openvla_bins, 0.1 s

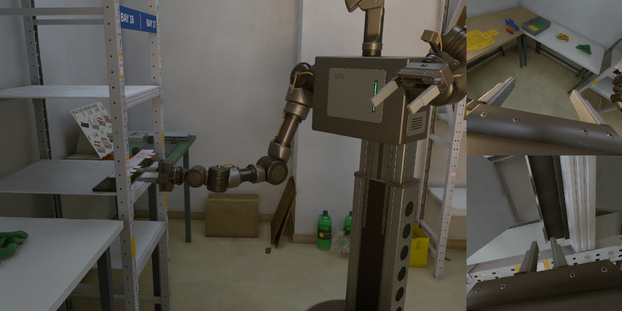R -340 71 1519, -100 -2 8, 0 97 25, 24. L 356 -116 919, -77 63 -12, -34 -23 91, 110. Base. Camera 1380, 0 -97 -25

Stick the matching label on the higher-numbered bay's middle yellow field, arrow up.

121 128 129 128 128 128 57 128 128 128 128 128 128 255 128 128 128
